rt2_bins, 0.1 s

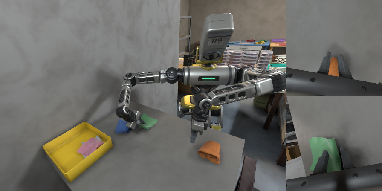R 268 -406 26, -41 41 -82, 79 -28 -54, 32. L 432 -104 112, 7 -14 -99, -99 10 -8, 20. Base. Camera 982 -187 637, -86 -23 -45, -22 97 -8

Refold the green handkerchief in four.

0 127 128 127 127 127 128 182 128 128 128 128 128 128 209 128 128 128
